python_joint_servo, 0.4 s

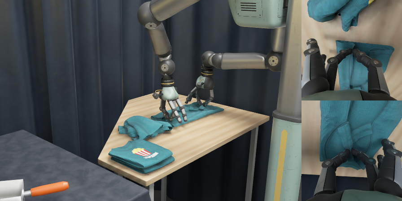R joints -6 -3 -1 94 18 -83 -34, 443 -228 788, 8 3 -100, 96 28 9, 0, tips 0 -12 145, 23 79 145, 0 5 148, -23 78 145. L joints 66 8 -116 69 -59 -7 -33, 441 51 783, -12 2 -99, 99 -11 -12, 0, tips 0 11 144, 23 -89 140, 0 -5 148, -23 -78 145. Torso joints 895. Base. Camera -560 1345 1353, 63 -73 -29, -76 -66 1
right.servo_j([-0.101, -0.059, -0.014, 1.649, 0.311, -1.455, -0.589])
right.gripper.move(0.000)
right.move_thumb(0.000, -0.012, 0.145)
right.move_index(0.023, 0.079, 0.145)
right.move_middle(0.000, 0.005, 0.148)
right.move_ring(-0.023, 0.078, 0.145)
left.servo_j([1.150, 0.136, -2.016, 1.204, -1.036, -0.129, -0.578])
left.gripper.move(0.000)
left.move_thumb(0.000, 0.011, 0.144)
left.move_index(0.023, -0.089, 0.140)
left.move_middle(0.000, -0.005, 0.148)
left.move_ring(-0.023, -0.078, 0.145)
torso.move(0.895)
base.move(0.000, 0.000, 0.000)

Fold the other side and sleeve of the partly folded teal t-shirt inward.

right.servo_j([-0.085, -0.060, -0.016, 1.629, 0.312, -1.450, -0.585])
right.move_thumb(0.000, 0.014, 0.130)
right.move_index(0.023, 0.080, 0.144)
right.move_middle(0.000, -0.032, 0.120)
right.move_ring(-0.023, 0.080, 0.144)
left.servo_j([1.149, 0.127, -2.018, 1.179, -1.034, -0.117, -0.590])
left.move_thumb(0.000, -0.013, 0.131)
left.move_index(0.023, -0.090, 0.139)
left.move_middle(0.000, 0.031, 0.121)
left.move_ring(-0.023, -0.080, 0.144)
